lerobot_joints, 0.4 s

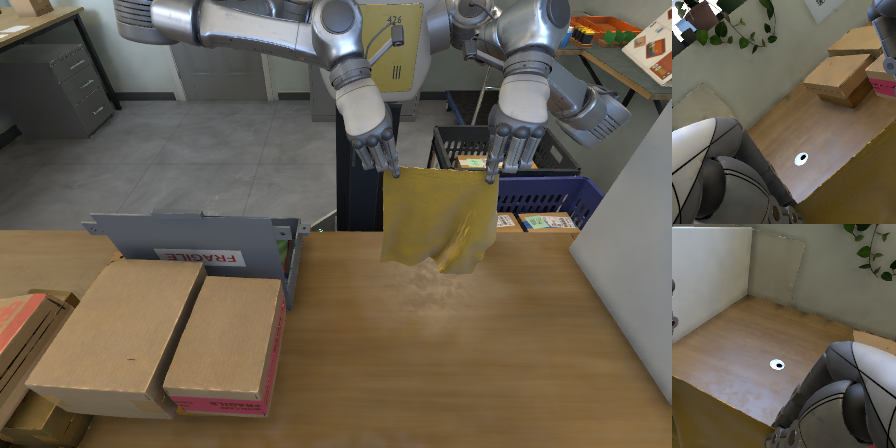R joints 94 54 -81 125 58 -62 108, 616 5 351, -1 38 -92, 100 4 1, 0, tips 17 44 135, 19 55 136, 7 48 68, -11 46 60. L joints 55 46 -30 128 47 -100 54, 631 164 353, 13 -3 -99, -97 20 -14, 0, tips 17 -41 136, 18 -56 136, 7 -47 78, -11 -44 69. Torso joints 697. Base. Camera 1099 -71 682, -72 -3 -69, -3 100 -1
{"right_j1.pos": 93.7, "right_j2.pos": 54.4, "right_j3.pos": -81.2, "right_j4.pos": 124.7, "right_j5.pos": 57.7, "right_j6.pos": -62.4, "right_j7.pos": 107.7, "right_grip.pos": 0, "right_thumb_x.pos": 17.4, "right_thumb_y.pos": 44.1, "right_thumb_z.pos": 135.2, "right_index_x.pos": 19.0, "right_index_y.pos": 55.3, "right_index_z.pos": 135.7, "right_middle_x.pos": 6.6, "right_middle_y.pos": 48.2, "right_middle_z.pos": 68.0, "right_ring_x.pos": -10.9, "right_ring_y.pos": 46.4, "right_ring_z.pos": 60.1, "left_j1.pos": 55.3, "left_j2.pos": 46.4, "left_j3.pos": -30.3, "left_j4.pos": 127.7, "left_j5.pos": 46.8, "left_j6.pos": -99.8, "left_j7.pos": 54.4, "left_grip.pos": 0, "left_thumb_x.pos": 16.8, "left_thumb_y.pos": -41.3, "left_thumb_z.pos": 136.1, "left_index_x.pos": 18.2, "left_index_y.pos": -55.7, "left_index_z.pos": 135.6, "left_middle_x.pos": 6.7, "left_middle_y.pos": -47.3, "left_middle_z.pos": 77.8, "left_ring_x.pos": -10.7, "left_ring_y.pos": -44.0, "left_ring_z.pos": 69.2, "t1.pos": 697.3, "forward.pos": 0.0, "left.pos": 0.0, "turn_left.pos": 0.0}

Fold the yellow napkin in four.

{"right_j1.pos": 93.7, "right_j2.pos": 54.7, "right_j3.pos": -81.2, "right_j4.pos": 124.8, "right_j5.pos": 57.8, "right_j6.pos": -62.5, "right_j7.pos": 107.5, "right_grip.pos": 0, "right_thumb_x.pos": 20.2, "right_thumb_y.pos": 68.3, "right_thumb_z.pos": 125.8, "right_index_x.pos": 21.8, "right_index_y.pos": 33.8, "right_index_z.pos": 126.0, "right_middle_x.pos": 6.6, "right_middle_y.pos": 48.2, "right_middle_z.pos": 67.9, "right_ring_x.pos": -10.9, "right_ring_y.pos": 46.5, "right_ring_z.pos": 60.0, "left_j1.pos": 55.2, "left_j2.pos": 46.6, "left_j3.pos": -30.2, "left_j4.pos": 127.6, "left_j5.pos": 46.8, "left_j6.pos": -99.9, "left_j7.pos": 54.2, "left_grip.pos": 0, "left_thumb_x.pos": 17.9, "left_thumb_y.pos": -48.3, "left_thumb_z.pos": 134.4, "left_index_x.pos": 18.6, "left_index_y.pos": -50.2, "left_index_z.pos": 134.1, "left_middle_x.pos": 6.7, "left_middle_y.pos": -47.3, "left_middle_z.pos": 77.5, "left_ring_x.pos": -10.7, "left_ring_y.pos": -44.0, "left_ring_z.pos": 69.3, "t1.pos": 697.4, "forward.pos": 0.0, "left.pos": 0.1, "turn_left.pos": 0.0}
